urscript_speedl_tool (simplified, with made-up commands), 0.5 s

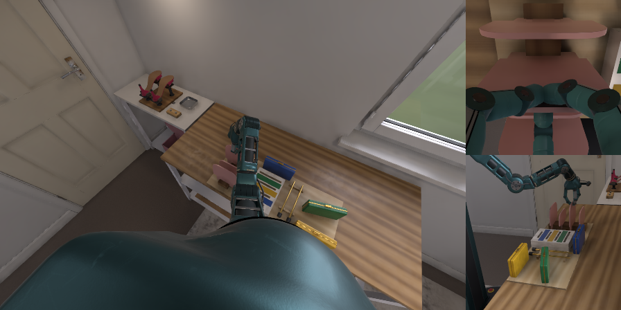R 27 688 504, 0 100 0, 47 0 -88, 1, tips 0 -7 148, 6 3 148, -11 7 151. Base. Camera 1620, 0 83 56, 100 0 0

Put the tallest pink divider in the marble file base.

speedl(in_tool([0.000, -0.002, -0.022, 0.00, 0.00, 0.00]), a=5)
rq_move(214)
set_thumb([0.000, 0.000, 0.000])
set_index([0.000, 0.000, 0.000])
set_middle([0.000, 0.000, 0.000])
set_base([0.000, 0.000, 0.000])
